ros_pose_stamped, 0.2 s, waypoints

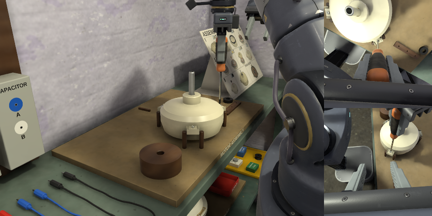R 330 -342 277, 1 70 -71, 100 0 1, 46. L 390 -207 233, 0 0 -100, 43 -90 0, 29. Base. Camera 60 577 405, 53 -77 -37, -83 -56 -3
right_pose: {position: {x: 0.3303, y: -0.3415, z: 0.2773}, orientation: {x: -0.653, y: -0.655, z: -0.271, w: 0.266}}
right_gripper: {position: 0.0464}
left_pose: {position: {x: 0.3896, y: -0.2074, z: 0.2334}, orientation: {x: -0.975, y: -0.222, z: 0.000, w: 0.002}}
left_gripper: {position: 0.0289}
base: {forward: 0.0000, left: 0.0000, turn_left: 0.000}

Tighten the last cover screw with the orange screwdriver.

right_pose: {position: {x: 0.3299, y: -0.3411, z: 0.2772}, orientation: {x: -0.653, y: -0.655, z: -0.271, w: 0.265}}
left_pose: {position: {x: 0.3884, y: -0.2056, z: 0.2336}, orientation: {x: -0.892, y: -0.451, z: 0.001, w: -0.002}}
left_gripper: {position: 0.0004}
base: {forward: 0.0001, left: 0.0000, turn_left: 0.000}
